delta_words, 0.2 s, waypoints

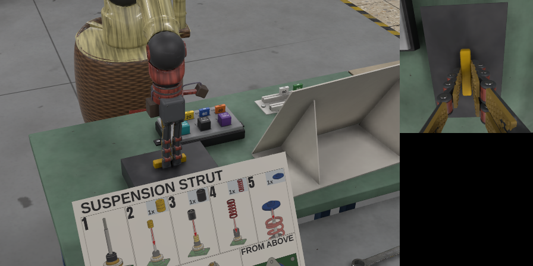R -72 855 1188, 0 100 1, 38 1 -93, 15. Camera 1745, 0 55 83, 100 0 0

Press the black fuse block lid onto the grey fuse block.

R up 4 near 1 close 15
